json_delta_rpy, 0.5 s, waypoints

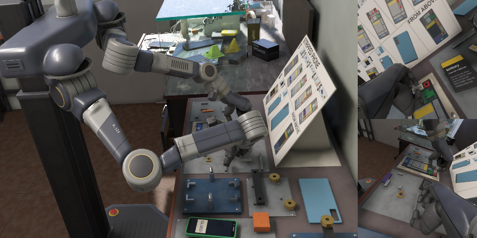R 477 -150 20, -35 -1 -94, 11 99 -5, 9, tips 18 30 106, 18 64 108, 6 43 74, -10 40 66, -22 39 59. L 531 48 17, 0 -2 -100, -100 1 -1, 2, tips 18 -33 107, 18 -58 109, 7 -43 68, -10 -41 61, -22 -41 55. Base. Camera 492 -1100 765, -13 84 -52, 99 8 -11

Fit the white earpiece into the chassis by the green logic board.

{"right": {"position": {"x": -0.1, "y": 0.5, "z": -0.3}, "thumb": {"thumb_x": 0.1, "thumb_y": -0.3, "thumb_z": -0.3}, "index": {"index_x": -0.3, "index_y": 0.5, "index_z": 0.0}, "middle": {"middle_x": -0.1, "middle_y": 0.3, "middle_z": -0.6}, "ring": {"ring_x": 0.1, "ring_y": 0.0, "ring_z": 0.2}, "little": {"little_x": 0.4, "little_y": 0.0, "little_z": -0.5}}, "left": {"position": {"x": 0.0, "y": 0.0, "z": -6.0}, "rotation": {"roll": -6.9, "pitch": 0.2, "yaw": 1.6}, "grip": 0.00, "thumb": {"thumb_x": 0.1, "thumb_y": -2.5, "thumb_z": -0.9}, "index": {"index_x": 0.2, "index_y": 2.8, "index_z": -1.3}, "middle": {"middle_x": -0.1, "middle_y": 0.0, "middle_z": 1.2}, "ring": {"ring_x": 0.8, "ring_y": 0.7, "ring_z": 0.8}, "little": {"little_x": 0.6, "little_y": 0.9, "little_z": 0.4}}, "base": {"forward": 0.3, "left": -0.4, "turn_left": 0.0}}
